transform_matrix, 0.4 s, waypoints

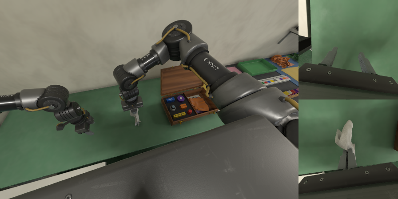R 424 -17 148, 0 0 -100, -1 -100 0, 3. L 408 251 120, 0 0 -100, 100 -1 0, 62. Base. Camera 118 -20 710, 54 -17 -83, -29 -96 0
right matrix: 1.000 -0.005 0.004 0.424 -0.005 -1.000 0.003 -0.017 0.004 -0.003 -1.000 0.148; gripper: 0.003
left matrix: 0.010 1.000 -0.005 0.408 1.000 -0.010 0.001 0.251 0.001 -0.005 -1.000 0.120; gripper: 0.062
base: 0.000 0.000 0.000

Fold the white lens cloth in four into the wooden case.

right matrix: 1.000 -0.006 0.000 0.420 -0.006 -1.000 -0.001 -0.047 0.000 0.001 -1.000 0.202
